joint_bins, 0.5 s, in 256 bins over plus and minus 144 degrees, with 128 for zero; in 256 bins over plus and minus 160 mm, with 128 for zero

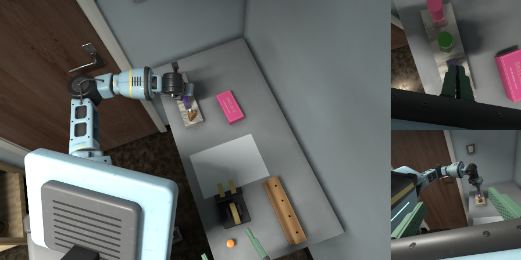R joints 74 31 -22 121 -64 65 -22, 379 -50 442, -15 99 -7, 99 15 -2, 110. L joints 72 86 -55 107 -115 84 83, 431 570 139, 16 32 -93, 87 -49 -2, 4. Torso joints 440. Base. Camera 388 -40 1171, 3 38 -92, 94 -34 -11

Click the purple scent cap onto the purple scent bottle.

128 128 128 128 128 128 128 255 128 126 129 123 134 129 123 0 128 128 128 128
